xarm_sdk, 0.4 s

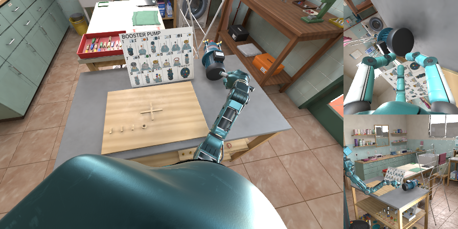R 728 115 133, 65 58 -49, -76 48 -44, 27, tips 0 -22 153, 19 11 153, -19 11 153. Base. Head 34 57. Camera 88 39 628, 45 31 -84, 56 -83 0
arm.set_servo_cartesian([728.3, 115.1, 133.4, -137.9, 49.1, -88.1])
arm.set_gripper_position(154)
arm.move_thumb(0.0, -21.8, 152.7)
arm.move_index(18.8, 10.9, 152.7)
arm.move_middle(-18.7, 10.8, 152.6)
base.move(0.0, 0.0, 0.0)
head.move(34.4, 57.2)

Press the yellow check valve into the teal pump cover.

arm.set_servo_cartesian([728.4, 115.2, 174.2, -137.9, 49.1, -88.1])
arm.set_gripper_position(156)
arm.move_thumb(0.0, -21.5, 152.6)
arm.move_index(19.6, 11.5, 153.1)
arm.move_middle(-18.9, 11.0, 152.9)
base.move(0.1, 0.0, 0.0)
